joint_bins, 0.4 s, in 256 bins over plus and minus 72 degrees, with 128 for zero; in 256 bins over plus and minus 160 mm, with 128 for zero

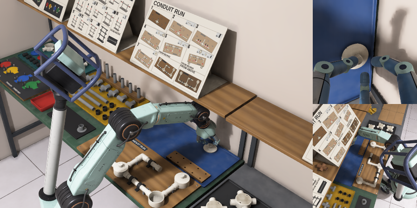R joints -9 19 74 5 48 12, 657 124 60, 40 17 -90, 92 -15 38, 27, tips 0 -22 147, 19 11 146, -18 10 146. Torso joints 17. Base. Camera -88 -1115 1294, 29 76 -58, 93 -36 0

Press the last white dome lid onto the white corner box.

128 130 124 127 132 129 49 128 128 128 128 128 128 128 128 128 128 128 128 128
